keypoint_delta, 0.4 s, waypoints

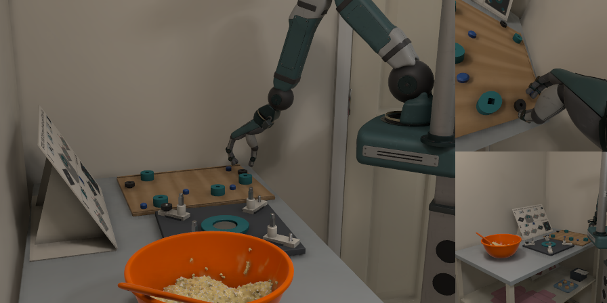R 45 552 1757, 0 100 0, -90 0 44, 39, tips 15 20 124, 24 74 125, 7 74 125. Base. Camera 606, 0 28 96, 100 0 0

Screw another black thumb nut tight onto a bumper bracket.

R500526500496500502504500498t500500500i500500500m500500500 B500500500
